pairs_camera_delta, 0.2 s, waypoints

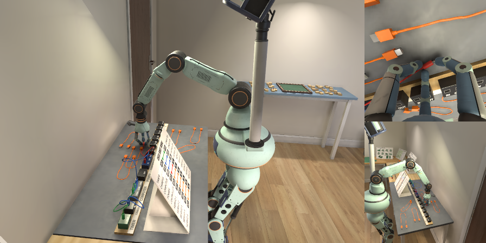R -244 130 1696, 1 87 48, 79 -30 53, 26, tips 0 -15 147, 27 16 146, -14 8 147. Base. Camera 843, 4 -91 -41

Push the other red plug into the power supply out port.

position x=+1 y=-2 z=-6 rotation rx=+0.0 ry=-0.4 rz=-0.2 grip=-1 thumb thumb_x=+0 thumb_y=+0 thumb_z=+0 index index_x=+0 index_y=+0 index_z=+0 middle middle_x=+0 middle_y=+0 middle_z=+0 | base forward=+0 left=+0 turn_left=+0.0
